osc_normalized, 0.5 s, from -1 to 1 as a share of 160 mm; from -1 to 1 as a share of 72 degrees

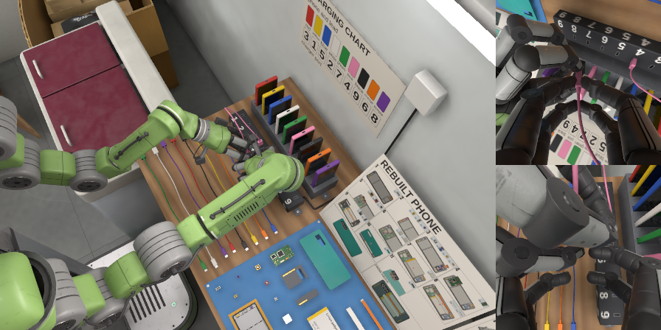R 593 -20 155, 0 56 -83, 100 0 0, 24, tips 18 -20 131, 18 20 130, -18 18 130, -18 -18 130. L 601 5 198, 68 -36 -63, 4 89 -46, 1, tips 18 8 146, 18 -9 146, -18 -4 145, -18 5 145. Base. Camera 366 -433 1172, 19 37 -91, 87 -49 -2

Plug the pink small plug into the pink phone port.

[-0.011, -0.066, 0.023, 0.000, 0.000, 0.000, 0.61, 0.000, 0.000, 0.000, 0.000, 0.000, 0.000, 0.000, 0.000, 0.000, 0.000, -0.006, 0.004, 0.000, 0.000, 0.000, 0.000, 0.000, 0.000, 1.00, 0.000, 0.000, 0.000, 0.000, 0.000, 0.000, 0.000, 0.000, 0.000, 0.000, 0.000, 0.000, 0.000, 0.000, 0.000]
